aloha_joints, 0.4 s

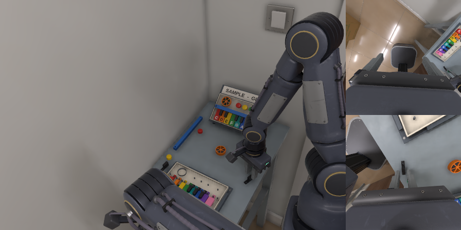R joints 1 14 -37 140 -26 19 -54, 239 -337 41, 0 0 -100, 67 -75 0, 19. L joints -30 29 3 85 -19 77 38, 444 38 264, 0 0 -100, 0 -100 0, 110. Torso joints 501. Base. Camera 324 285 901, 18 -71 -68, -98 -13 -12
[-0.517, 0.508, 0.045, 1.492, -0.326, 1.345, 0.664, 1.00, 0.012, 0.239, -0.639, 2.441, -0.451, 0.332, -0.937, 0.18, 0.501, 0.000, 0.000, 0.000]

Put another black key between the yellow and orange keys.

[-0.517, 0.508, 0.045, 1.493, -0.326, 1.346, 0.665, 1.00, 0.063, 0.311, -0.614, 2.443, -0.427, 0.254, -0.961, 0.17, 0.501, 0.000, 0.000, 0.000]
